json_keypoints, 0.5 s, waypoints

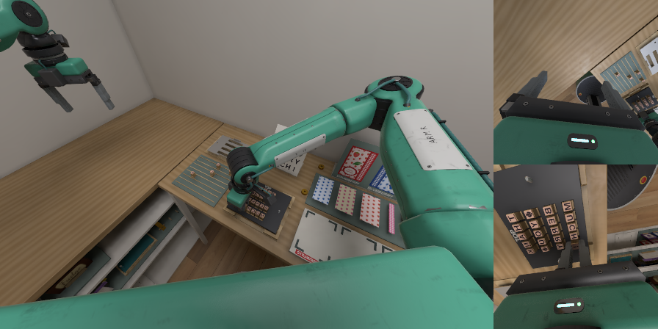R 393 -30 45, 0 0 -100, -80 60 0, 13. L 644 413 298, 0 0 -100, 0 -100 0, 110. Camera 133 -8 562, 64 -8 -76, -12 -99 0
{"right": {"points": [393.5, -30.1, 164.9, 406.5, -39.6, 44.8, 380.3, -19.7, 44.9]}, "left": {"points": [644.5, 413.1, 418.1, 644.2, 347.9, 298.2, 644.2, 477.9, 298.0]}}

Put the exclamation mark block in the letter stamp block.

{"right": {"points": [392.8, -30.5, 156.7, 403.9, -38.4, 36.6, 381.5, -21.5, 36.7]}, "left": {"points": [644.3, 412.9, 418.1, 644.2, 347.8, 298.2, 644.1, 477.8, 298.1]}}
